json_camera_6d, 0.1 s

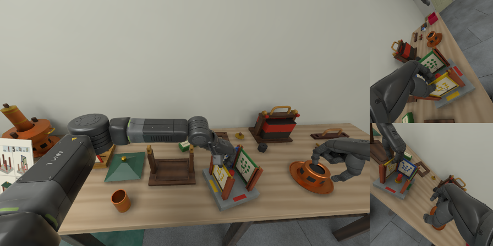R 411 134 409, 1 80 60, -23 -58 78, 25, tips 15 19 124, 15 75 125, 6 43 74, -10 40 66, -21 39 59. L 151 167 560, 3 79 61, -96 19 -20, 0, tips 14 -39 124, 23 -54 125, 6 -54 125, -10 -43 56, -22 -41 51. Base. Camera 659, 0 -80 -61
{"right": {"position": [0.411, 0.134, 0.409], "rotation": [-0.972, 0.147, -0.181, -0.233, -0.582, 0.779], "gripper": 0.025, "thumb": [0.015, 0.019, 0.124], "index": [0.015, 0.075, 0.125], "middle": [0.006, 0.043, 0.074], "ring": [-0.010, 0.040, 0.066], "little": [-0.021, 0.039, 0.059]}, "left": {"position": [0.151, 0.167, 0.560], "rotation": [0.280, 0.577, -0.767, -0.960, 0.195, -0.203], "gripper": 0.000, "thumb": [0.014, -0.039, 0.124], "index": [0.023, -0.054, 0.125], "middle": [0.006, -0.054, 0.125], "ring": [-0.010, -0.043, 0.056], "little": [-0.022, -0.041, 0.051]}, "base": [0.000, 0.000, 0.000]}

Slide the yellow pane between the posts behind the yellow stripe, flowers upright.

{"right": {"position": [0.411, 0.134, 0.410], "rotation": [-0.972, 0.147, -0.181, -0.233, -0.582, 0.779], "gripper": 0.025, "thumb": [0.015, 0.019, 0.124], "index": [0.015, 0.075, 0.125], "middle": [0.006, 0.044, 0.074], "ring": [-0.010, 0.040, 0.066], "little": [-0.021, 0.040, 0.059]}, "left": {"position": [0.151, 0.173, 0.564], "rotation": [0.280, 0.578, -0.766, -0.959, 0.196, -0.203], "gripper": 0.000, "thumb": [0.015, -0.052, 0.119], "index": [0.023, -0.049, 0.123], "middle": [0.005, -0.047, 0.122], "ring": [-0.010, -0.043, 0.056], "little": [-0.021, -0.041, 0.051]}, "base": [0.000, 0.000, 0.000]}
